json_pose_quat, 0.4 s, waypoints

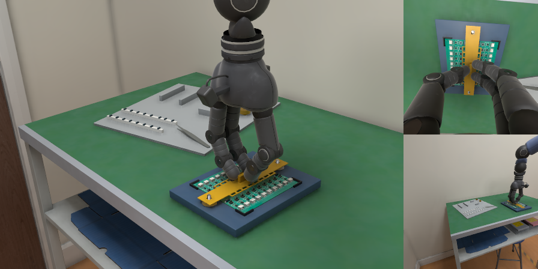R 763 -266 827, 1 1 -100, -19 98 1, 2, tips 0 -13 176, 15 12 178, -15 11 178. Camera 390 -819 1189, 43 80 -41, 87 -50 -5
{"arm": {"position": [0.763, -0.266, 0.827], "rotation": [0.006, -0.095, 0.995, 0.006], "gripper": 0.002, "thumb": [0.000, -0.013, 0.176], "index": [0.015, 0.012, 0.178], "middle": [-0.015, 0.011, 0.178]}}

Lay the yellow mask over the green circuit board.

{"arm": {"position": [0.762, -0.266, 0.819], "gripper": 0.000, "thumb": [0.000, -0.009, 0.174], "index": [0.015, 0.009, 0.176], "middle": [-0.015, 0.009, 0.176]}}
